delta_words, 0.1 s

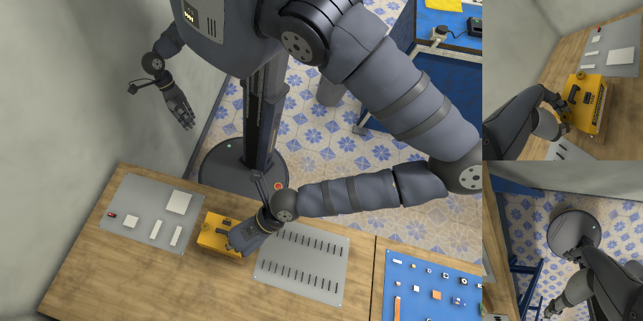R -200 776 526, 61 37 -70, -21 93 31, 96, tips 15 -12 123, 21 106 124, 4 106 125, -13 107 122, -28 104 102. L -5 740 119, 0 100 0, 87 0 49, 16, tips 15 -30 124, 25 -60 126, 7 -62 125, -10 -43 56, -22 -42 51. Base. Camera 847, -1 90 44, 100 1 0

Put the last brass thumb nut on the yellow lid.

R right 0 L right 0 close 14t501484495i497508497m500505498r500500500l501501500 B500500500
